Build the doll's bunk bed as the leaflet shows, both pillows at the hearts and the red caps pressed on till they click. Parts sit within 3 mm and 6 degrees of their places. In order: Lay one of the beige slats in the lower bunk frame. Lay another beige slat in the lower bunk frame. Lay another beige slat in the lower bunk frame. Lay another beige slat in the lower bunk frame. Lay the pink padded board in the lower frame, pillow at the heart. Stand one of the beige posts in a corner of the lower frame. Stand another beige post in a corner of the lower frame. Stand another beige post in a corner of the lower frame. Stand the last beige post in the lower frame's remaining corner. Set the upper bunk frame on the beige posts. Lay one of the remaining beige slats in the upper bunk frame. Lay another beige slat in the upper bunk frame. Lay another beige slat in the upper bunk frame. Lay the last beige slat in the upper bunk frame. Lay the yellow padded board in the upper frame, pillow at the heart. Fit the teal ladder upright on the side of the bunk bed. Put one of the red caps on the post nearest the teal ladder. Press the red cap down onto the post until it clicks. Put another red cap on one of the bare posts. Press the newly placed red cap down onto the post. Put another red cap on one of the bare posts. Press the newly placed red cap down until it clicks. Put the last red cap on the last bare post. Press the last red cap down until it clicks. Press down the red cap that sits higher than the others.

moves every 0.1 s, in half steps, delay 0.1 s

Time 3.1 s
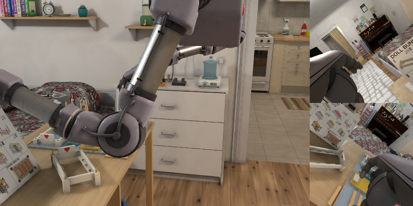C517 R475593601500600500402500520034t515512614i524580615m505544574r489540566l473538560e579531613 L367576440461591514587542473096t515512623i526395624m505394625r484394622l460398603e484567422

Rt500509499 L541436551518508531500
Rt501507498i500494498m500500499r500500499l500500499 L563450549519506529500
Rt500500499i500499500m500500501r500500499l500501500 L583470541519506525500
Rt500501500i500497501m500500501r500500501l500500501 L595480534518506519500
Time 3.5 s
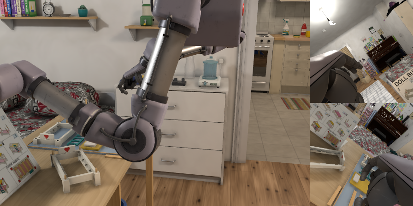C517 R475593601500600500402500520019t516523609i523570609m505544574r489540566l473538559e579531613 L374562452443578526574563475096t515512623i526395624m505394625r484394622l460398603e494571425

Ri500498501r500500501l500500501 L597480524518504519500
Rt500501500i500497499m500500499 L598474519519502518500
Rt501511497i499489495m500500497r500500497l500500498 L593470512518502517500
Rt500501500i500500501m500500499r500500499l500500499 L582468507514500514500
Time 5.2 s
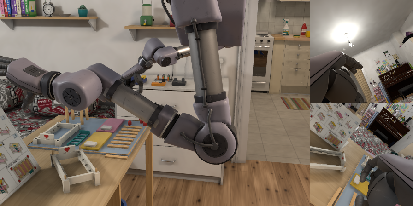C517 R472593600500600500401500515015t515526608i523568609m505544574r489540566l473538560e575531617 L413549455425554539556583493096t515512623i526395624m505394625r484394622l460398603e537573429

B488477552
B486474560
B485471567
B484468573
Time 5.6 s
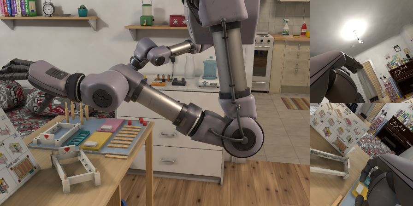C517 R463593597500600500400500498015t515526608i523568609m505544574r489540566l473538560e561531631 L428549445420554526556583502096t515512623i526395624m505394625r484394622l460398603e555573439

B483465579
B482464582
B482464584
B482464584
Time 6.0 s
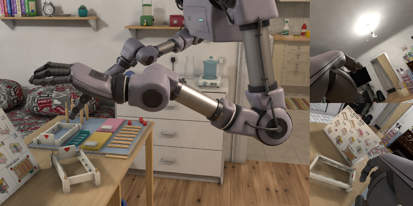C517 R451593592500600500402500478015t515526608i523568609m505544574r489540566l473538560e544531643 L448549435416554509555583514096t515512623i526395624m505394625r484394622l460398603e571573453

B482464583
B482465579
B483467575
B484469572
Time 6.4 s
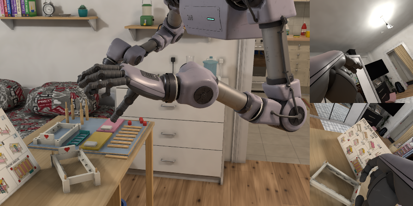C517 R439593582500600500411500454015t515526608i523568609m505544574r489540566l473538560e512531656 L476549429417554487549583527096t515512623i526395624m505394625r484394622l460398603e592573481

B486472565
B488476555
B489479548
B491484538
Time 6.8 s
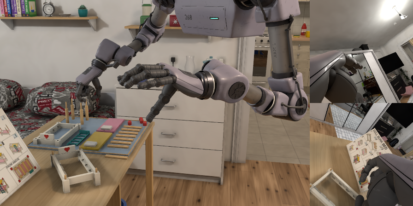C517 R432593573500600500420500439015t515526608i523568609m505544574r489540566l473538560e492531659 L495549430420554473544583535096t515512623i526395624m505394625r484394622l460398603e601573501

B493489527
B496493517
hold
hold
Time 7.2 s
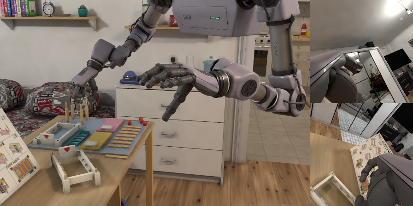C517 R431593570500600500424500435015t515526608i523568609m505544574r489540566l473538560e485531659 L501549430422554469542583538096t515512623i526395624m505394625r484394622l460398603e602573507

hold
hold
hold
hold
R503508507500510500500
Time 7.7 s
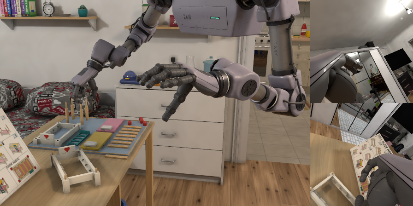C517 R431593570500600500424500435015t515526608i523568609m505544574r489540566l473538560e486531659 L501549430422554469542583538096t515512623i526395624m505394625r484394622l460398603e602573507

R506518516500520500500
R511528524500528500500
R510530528500534500500
R512532529500536500500
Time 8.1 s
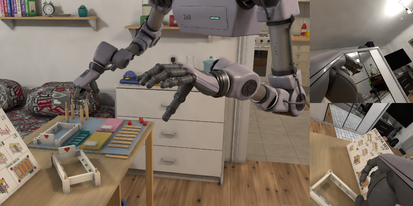C517 R432597574500600500415500447015t515526608i523568609m505544574r489540566l473538560e498540656 L501549430422554469542583538096t515512623i526395624m505394625r484394622l460398603e602573507

R513534528502538501500
R513534528502536501500
R513534528500536500500
R511532531502536501500
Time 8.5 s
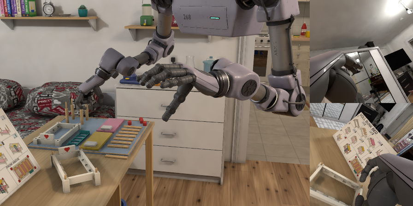C517 R434603579500600500405500468015t515526608i523568609m505544574r489540566l473538560e509548650 L501549430422554469542583538096t515512623i526395624m505394625r484394622l460398603e602573507

R510532528502536501500
R511532527500538500500
R512532529500538500500
R512532529502536501500
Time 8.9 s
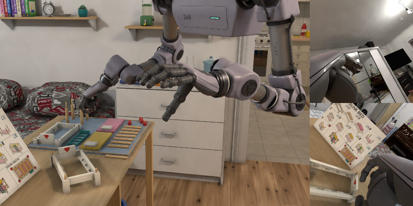C517 R436610585500600500400500494015t515526608i523568609m505544574r489540566l473538560e519553644 L501549430422554469542583538096t515512623i526395624m505394625r484394622l460398603e602573507

R512532529502534501500
R510534528500536500500
R512534529500536500500
R511532527500536500500
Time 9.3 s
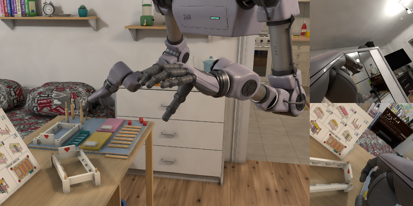C517 R439617592500600500403500523015t515526608i523568609m505544574r489540566l473538560e526557638 L501549430422554469542583538096t515512623i526395624m505394625r484394622l460398603e602573507

R513532528502536501500
R510532528502538501500
R512534529501538498500
R510532528500536500500
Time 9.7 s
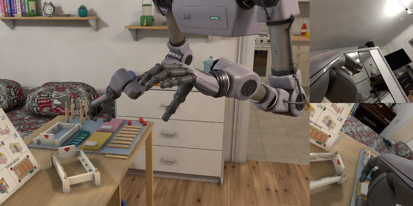C517 R441624597499600500412499547015t515526608i523568609m505544574r489540566l473538560e528560634 L501549430422554469542583538096t515512623i526395624m505394625r484394622l460398603e602573507

R510532528502536501500
R512532529502536501500
R513532528500536500500
R512532529500536500500
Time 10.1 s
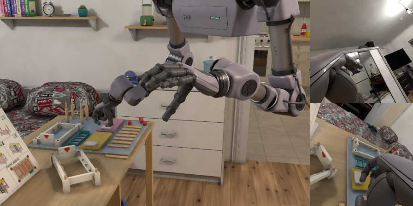C517 R443630603499600501425499566015t515526608i523568609m505544574r489540566l473538560e528561631 L501549430422554469542583538096t515512623i526395624m505394625r484394622l460398603e602573507

R510532528501536498500
R511532527501536498500
R510532528500536500500
R511532527502536501500
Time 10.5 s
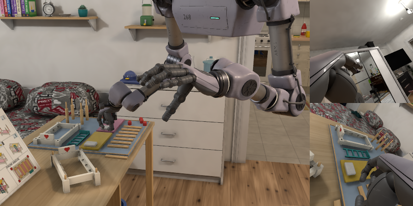C517 R446638609500600501448500585015t515526608i523568609m505544574r489540566l473538560e525563629 L501549430422554469542583538096t515512623i526395624m505394625r484394622l460398603e602573507

R510532528502536501500
R511532527500536500500
R512530529500534500500
R512532529501536498500
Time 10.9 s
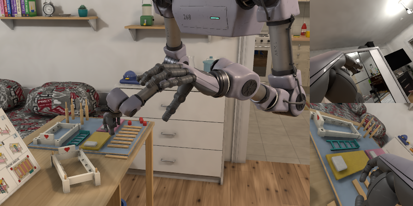C517 R448644615499600501471499596015t515526608i523568609m505544574r489540566l473538560e521565627 L501549430422554469542583538096t515512623i526395624m505394625r484394622l460398603e602573507

R510532528501536498500
R510532528500536500500
R512530529500536500500
R512532529500536500500
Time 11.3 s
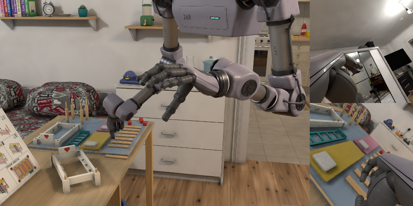C517 R450651621500600501497499600015t515526608i523568609m505544574r489540566l473538560e517566626 L501549430422554469542583538096t515512623i526395624m505394625r484394622l460398603e602573507

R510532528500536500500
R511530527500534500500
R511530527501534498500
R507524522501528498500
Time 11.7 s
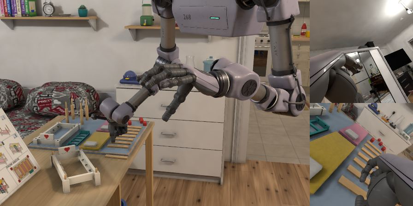C517 R452657626500600501519499598015t515526608i523568609m505544574r489540566l473538560e513566625 L501549430422554469542583538096t515512623i526395624m505394625r484394622l460398603e602573507

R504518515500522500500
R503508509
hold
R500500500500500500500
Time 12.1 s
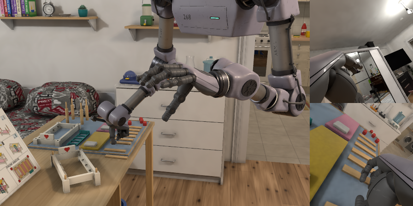C517 R454661630500600501534499594015t515526608i523568609m505544574r489540566l473538560e509567625 L501549430422554469542583538096t515512623i526395624m505394625r484394622l460398603e602573507

hold
R501500496
R497490476500502500500
R489484455500506500500
R487496448500506500500
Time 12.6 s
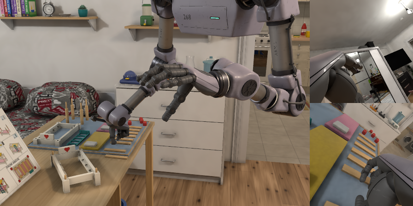C517 R453660627500600501535499594015t515526608i523568609m505544574r489540566l473538560e509568623 L501549430422554469542583538096t515512623i526395624m505394625r484394622l460398603e602573507

R489514455501506498500
R496516473
hold
hold
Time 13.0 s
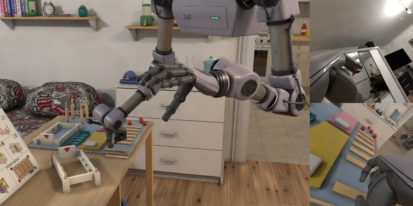C517 R451661619501600502539498592015t515526608i523568609m505544574r489540566l473538560e507570616 L501549430422554469542583538096t515512623i526395624m505394625r484394622l460398603e602573507

hold
R499516502499500502500
R499530504
R500528507
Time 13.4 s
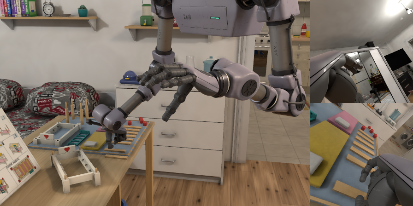C517 R451663620500600501539499592015t515526608i523568609m505544574r489540566l473538560e506571615 L501549430422554469542583538096t515512623i526395624m505394625r484394622l460398603e602573507

R501516510
R502504511
R502502511
R502502511
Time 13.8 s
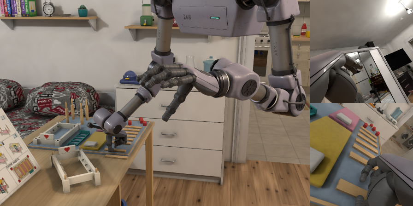C517 R452666622500600501539499592015t515526608i523568609m505544574r489540566l473538560e505571615 L501549430422554469542583538096t515512623i526395624m505394625r484394622l460398603e602573507

R502504511
R502506508
R501508506
hold
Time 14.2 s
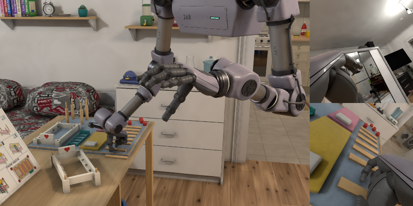C517 R452667624500600501539499592015t515526608i523568609m505544574r489540566l473538560e505570615 L501549430422554469542583538096t515512623i526395624m505394625r484394622l460398603e602573507

R500502500
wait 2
Rt500503501i500497501
Rt500505501i499496501
Ri499495500
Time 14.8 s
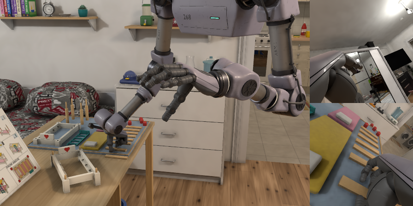C517 R452668624500600501539499592014t515526608i523567609m505544574r489540566l473538560e505571615 L501549430422554469542583538096t515512623i526395624m505394625r484394622l460398603e602573507

Rt500503500i499495500
Ri499495500
Rt500497500i500499500
Rt501500499i500498498m500500498r500500499l500500499
